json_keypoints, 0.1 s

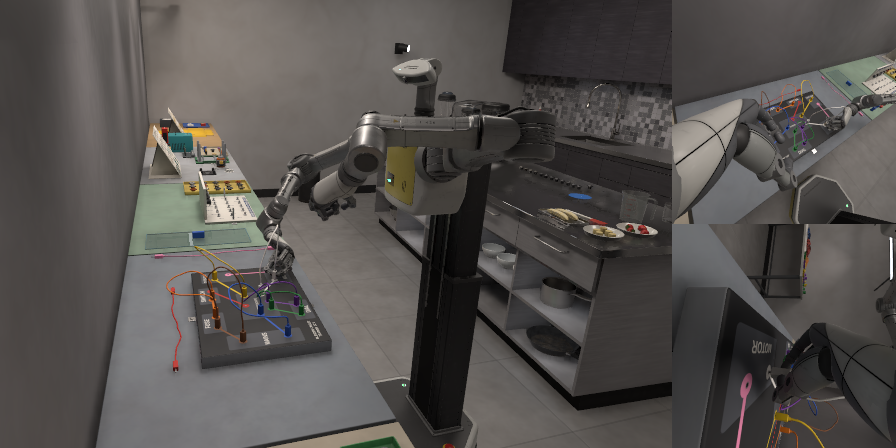R 531 -40 57, 52 62 -59, -71 69 10, 0, tips 18 40 122, 19 63 123, 7 49 67, -11 47 59. L 464 371 403, -42 -54 -73, -90 29 31, 14, tips 16 -29 122, 18 -72 124, 7 -47 80, -11 -43 71. Base. Camera 840 1479 759, -31 -90 -32, -95 31 4
{"right": {"points": [469.4, -114.6, 128.5, 538.5, -47.2, 56.4, 524.2, -33.4, 58.4], "thumb": [18.0, 39.9, 121.5], "index": [19.0, 62.7, 123.1], "middle": [7.4, 49.1, 67.0], "ring": [-11.1, 47.2, 59.4]}, "left": {"points": [514.6, 435.9, 490.4, 448.3, 376.4, 408.2, 479.1, 366.4, 397.7], "thumb": [16.2, -29.2, 122.1], "index": [17.6, -72.4, 123.6], "middle": [7.1, -46.5, 79.7], "ring": [-10.8, -43.1, 71.4]}, "base": [0.0, 0.0, 0.000]}

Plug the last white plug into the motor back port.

{"right": {"points": [469.6, -113.6, 114.9, 538.3, -46.8, 42.0, 523.7, -32.6, 44.1], "thumb": [22.0, 71.9, 104.0], "index": [25.8, 31.5, 100.3], "middle": [7.4, 49.1, 67.1], "ring": [-11.1, 47.4, 59.5]}, "left": {"points": [515.1, 435.9, 490.1, 448.7, 376.4, 408.0, 479.6, 366.4, 397.4], "thumb": [16.0, -29.4, 122.1], "index": [17.3, -72.2, 123.6], "middle": [7.1, -46.6, 79.8], "ring": [-10.8, -43.1, 71.5]}}
